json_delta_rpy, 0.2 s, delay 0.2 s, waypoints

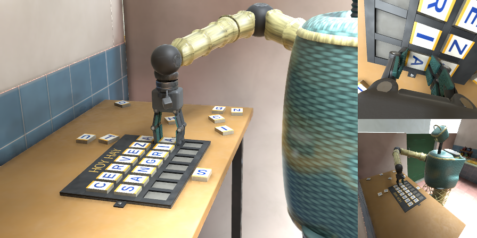R 559 63 23, 0 0 -100, 91 41 0, 54. Base. Camera -321 1038 508, 62 -72 -31, -76 -65 -3

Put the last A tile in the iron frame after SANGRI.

{"arm": {"position": {"x": 0.3, "y": 0.4, "z": 0.0}, "rotation": {"roll": -0.1, "pitch": -0.1, "yaw": 0.2}, "grip": 0.43}}
